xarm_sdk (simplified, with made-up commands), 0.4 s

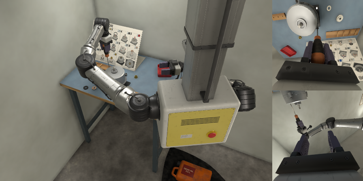R 452 63 1008, -3 100 0, -100 -3 0, 56. L 629 405 1069, 0 0 -100, 75 66 0, 29. Base. Camera -668 272 1922, 72 -3 -69, -8 -100 -4
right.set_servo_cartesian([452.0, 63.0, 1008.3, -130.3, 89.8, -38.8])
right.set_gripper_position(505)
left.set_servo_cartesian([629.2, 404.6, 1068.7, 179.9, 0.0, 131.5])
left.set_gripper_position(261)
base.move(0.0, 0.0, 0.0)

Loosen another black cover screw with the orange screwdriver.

right.set_servo_cartesian([451.8, 62.8, 1008.1, -128.9, 89.9, -37.5])
left.set_servo_cartesian([628.3, 402.1, 1066.8, 179.9, 0.0, 186.8])
left.set_gripper_position(208)
base.move(-0.1, 0.0, 0.0)
